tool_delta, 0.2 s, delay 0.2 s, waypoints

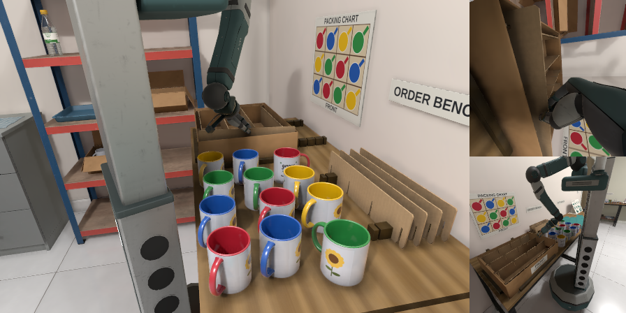R 28 323 948, 62 75 21, -24 -8 97, 0, tips 14 40 124, 20 51 125, 3 51 125. Base. Camera 442, -2 41 91, 100 5 0

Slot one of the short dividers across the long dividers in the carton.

R512497510499498499500t504533483i498476486m502487492 B500500500
